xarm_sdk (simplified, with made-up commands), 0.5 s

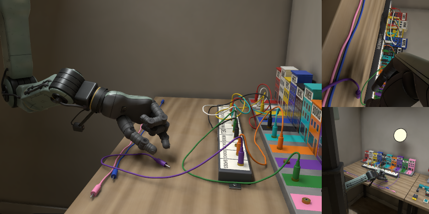R 318 -445 48, 19 -83 -52, 98 18 7, 9, tips 20 36 148, 21 76 150, 8 52 90, -13 48 79. Base. Camera 12 -1022 330, 46 84 -28, 88 -48 -1
arm.set_servo_cartesian([318.2, -445.4, 48.0, 172.9, 58.1, 94.2])
arm.set_gripper_position(64)
arm.move_thumb(19.5, 36.3, 148.4)
arm.move_index(20.7, 75.8, 150.4)
arm.move_middle(7.7, 52.5, 89.5)
arm.move_ring(-13.4, 48.0, 79.3)
base.move(0.0, 0.0, 0.0)

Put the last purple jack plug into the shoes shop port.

arm.set_servo_cartesian([318.5, -445.5, 11.3, 172.4, 57.7, 93.8])
arm.set_gripper_position(68)
arm.move_thumb(19.5, 36.0, 148.5)
arm.move_index(20.4, 75.8, 150.3)
arm.move_middle(7.4, 52.9, 89.4)
arm.move_ring(-13.4, 47.5, 79.0)
